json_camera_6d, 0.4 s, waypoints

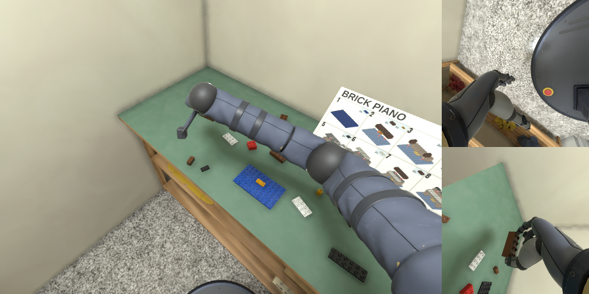R -48 -118 703, 39 19 90, -73 -52 43, 39, tips 14 11 125, 14 83 125, 6 45 62, -10 43 56, -22 42 51. L -269 708 693, 24 97 6, 47 -6 -88, 96, tips 15 12 123, 21 -106 124, 4 -106 125, -13 -107 122, -28 -104 102. Base. Head -2 51. Camera 1445, 0 -64 -77
{"right": {"position": [-0.048, -0.118, 0.703], "rotation": [-0.555, 0.829, 0.062, -0.734, -0.524, 0.432], "gripper": 0.039, "thumb": [0.014, 0.011, 0.125], "index": [0.014, 0.083, 0.125], "middle": [0.006, 0.045, 0.062], "ring": [-0.010, 0.043, 0.056], "little": [-0.022, 0.042, 0.051]}, "left": {"position": [-0.269, 0.708, 0.693], "rotation": [0.853, -0.234, 0.467, 0.466, -0.062, -0.882], "gripper": 0.096, "thumb": [0.015, 0.012, 0.123], "index": [0.021, -0.106, 0.124], "middle": [0.004, -0.106, 0.125], "ring": [-0.013, -0.107, 0.122], "little": [-0.028, -0.104, 0.102]}, "base": [0.000, 0.000, 0.000], "head": [-0.041, 0.882]}

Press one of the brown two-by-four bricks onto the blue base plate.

{"right": {"position": [-0.048, -0.059, 0.774], "rotation": [-0.550, 0.833, 0.060, -0.741, -0.520, 0.425], "gripper": 0.024, "thumb": [0.017, 0.053, 0.113], "index": [0.019, 0.041, 0.113], "middle": [0.006, 0.045, 0.062], "ring": [-0.010, 0.043, 0.056], "little": [-0.022, 0.042, 0.051]}, "left": {"position": [-0.270, 0.708, 0.694], "rotation": [0.852, -0.231, 0.470, 0.469, -0.065, -0.881], "gripper": 0.096, "thumb": [0.015, 0.012, 0.123], "index": [0.021, -0.106, 0.124], "middle": [0.004, -0.106, 0.125], "ring": [-0.013, -0.107, 0.122], "little": [-0.028, -0.104, 0.102]}, "base": [0.000, 0.000, 0.000], "head": [-0.041, 0.882]}
